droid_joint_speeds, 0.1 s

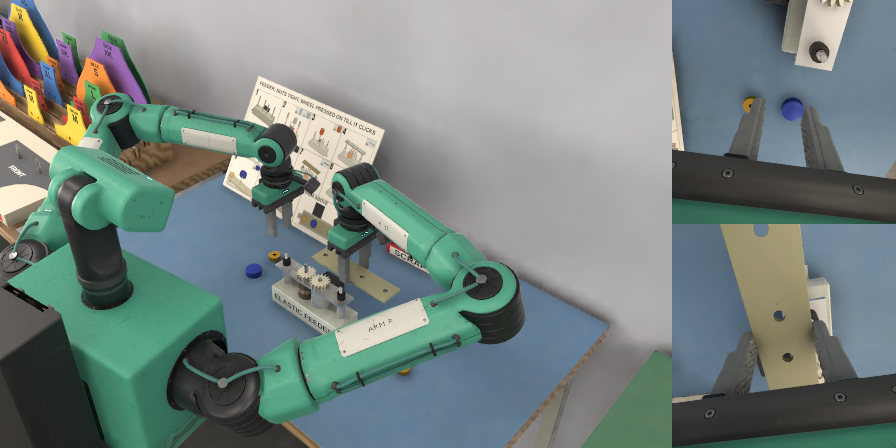R joints 119 46 -103 116 -69 88 -13, 494 -191 1014, 1 0 -100, -99 16 -1, 49. L joints 110 22 -94 100 108 -91 -22, 529 27 1012, 0 1 -100, -99 17 0, 32. Torso joints 526. Base. Camera -426 -755 1924, 67 44 -59, 55 -83 0

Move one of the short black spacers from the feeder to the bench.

[0.07, 0.53, -0.10, -0.06, -0.10, 0.19, -0.54, 0.61, 0.00, -0.25, 0.01, 0.16, 0.02, 0.12, 0.38, 0.71, -0.008, 0.000, 0.000, 0.00]
